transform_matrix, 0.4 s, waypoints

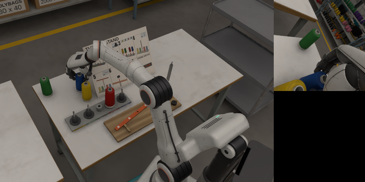R 760 -160 860, 6 -16 -99, 94 34 1, 41, tips 22 34 176, 34 97 178, 9 96 177, -14 57 88, -30 57 79. Base. Camera -16 523 1890, 34 -58 -74, -81 -58 8
matrix: -0.331 0.941 0.064 0.760 0.928 0.338 -0.160 -0.160 -0.172 0.007 -0.985 0.860; gripper: 0.041; thumb: 0.022 0.034 0.176; index: 0.034 0.097 0.178; middle: 0.009 0.096 0.177; ring: -0.014 0.057 0.088; little: -0.030 0.057 0.079
base: 0.000 0.000 0.000

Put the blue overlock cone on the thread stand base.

matrix: -0.332 0.941 0.064 0.760 0.927 0.338 -0.160 -0.159 -0.173 0.006 -0.985 0.871; gripper: 0.026; thumb: 0.023 0.052 0.172; index: 0.033 0.087 0.176; middle: 0.009 0.086 0.174; ring: -0.014 0.058 0.083; little: -0.030 0.058 0.075
